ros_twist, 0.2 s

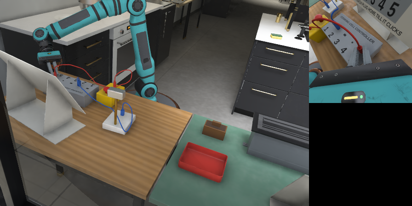R 512 -458 95, 62 49 -61, 62 -78 0, 14. Base. Camera 1673 103 713, -85 -2 -52, -8 99 11

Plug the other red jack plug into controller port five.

twist: {linear: {x: -0.002, y: 0.001, z: 0.002}, angular: {x: 0.02, y: 0.00, z: 0.00}}
gripper: {position: 0.034}
cmd_vel: {linear: {x: 0.000, y: 0.000}, angular: {z: 0.00}}
